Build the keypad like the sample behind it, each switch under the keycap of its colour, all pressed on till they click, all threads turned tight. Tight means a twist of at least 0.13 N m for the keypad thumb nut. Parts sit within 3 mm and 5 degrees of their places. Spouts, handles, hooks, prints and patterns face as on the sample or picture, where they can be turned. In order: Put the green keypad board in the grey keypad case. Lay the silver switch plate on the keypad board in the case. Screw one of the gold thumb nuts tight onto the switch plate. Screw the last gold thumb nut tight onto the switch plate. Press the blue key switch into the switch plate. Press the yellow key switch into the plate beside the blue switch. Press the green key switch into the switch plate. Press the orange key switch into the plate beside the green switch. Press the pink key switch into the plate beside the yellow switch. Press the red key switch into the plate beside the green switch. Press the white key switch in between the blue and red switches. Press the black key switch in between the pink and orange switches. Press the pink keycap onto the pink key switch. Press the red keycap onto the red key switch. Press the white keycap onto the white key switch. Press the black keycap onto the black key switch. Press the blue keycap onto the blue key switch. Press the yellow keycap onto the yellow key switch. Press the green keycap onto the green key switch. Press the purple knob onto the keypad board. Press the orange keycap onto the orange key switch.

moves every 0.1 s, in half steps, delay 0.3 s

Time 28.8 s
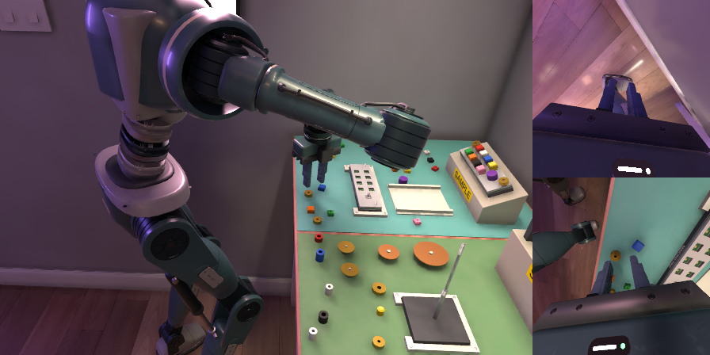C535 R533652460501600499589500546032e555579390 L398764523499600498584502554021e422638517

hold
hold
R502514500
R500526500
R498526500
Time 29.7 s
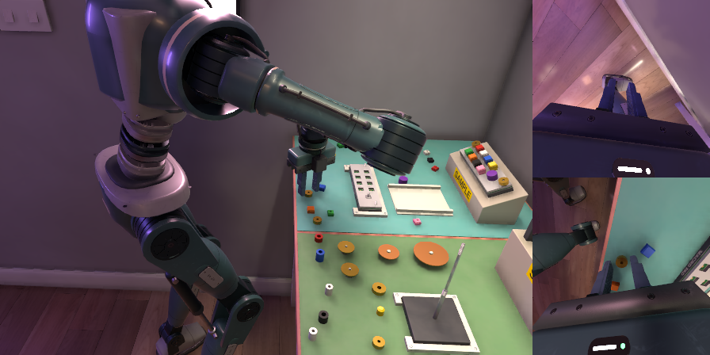C535 R531659459500600499589500546032e554583391 L398764523499600498584502554021e422638517

R500500500500500500478
hold
hold
hold
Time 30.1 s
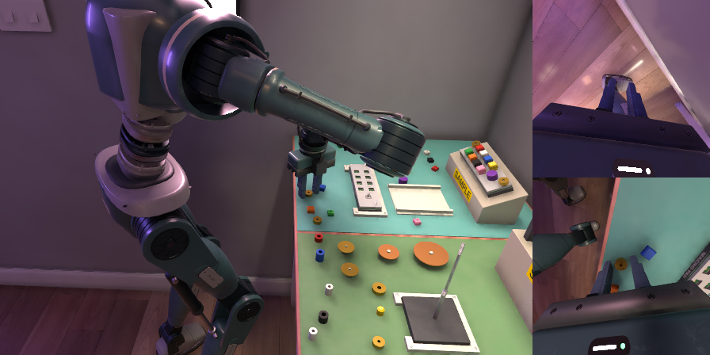C535 R532660459500600499589500546032e554584392 L398764523499600498584502554021e422638517

R500498500
R500482500
R504462502500496500500
R524452515500484500500
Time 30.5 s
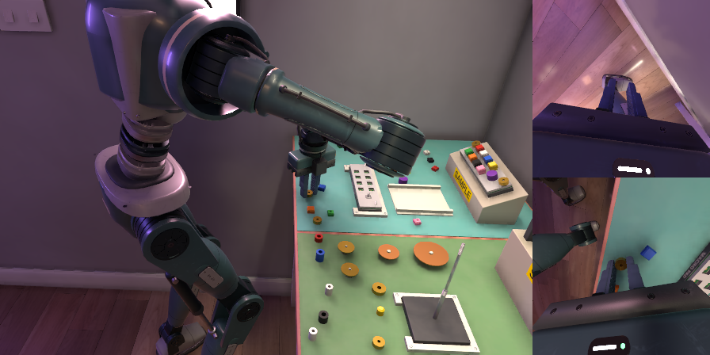C535 R532660459501600499589500546020e554584392 L398764523499600498584502554021e422638517

R545454531500472500500
R561468542500468500500
R571484548500466500500
R574496550500466500500
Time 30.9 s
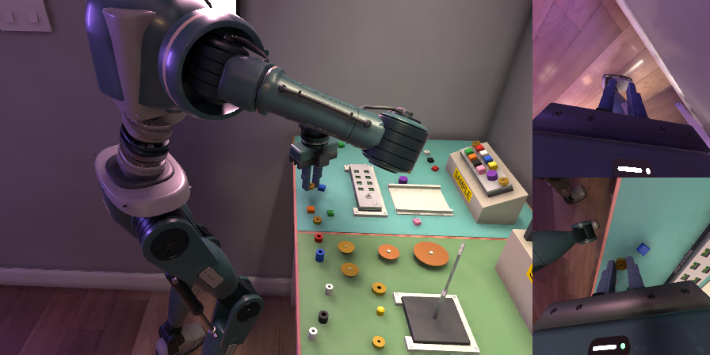C535 R534654461501600499586500551020e554580391 L398764523499600498584502554021e422638517

R574500550500466500500
R573500548500466500500e509492546
R575500548500464498500e509488550
R573502548502464498500
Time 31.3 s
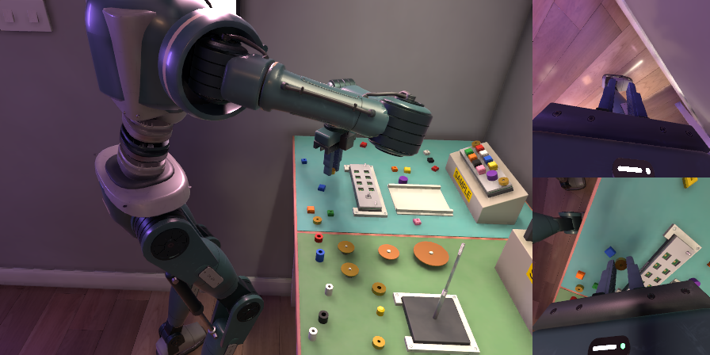C535 R548649470500600499571501571020e557577399 L398764523499600498584502554021e422638517

R569504546502464500500
R553508534500466500500
R537510525500468498500
R516508512500480498500
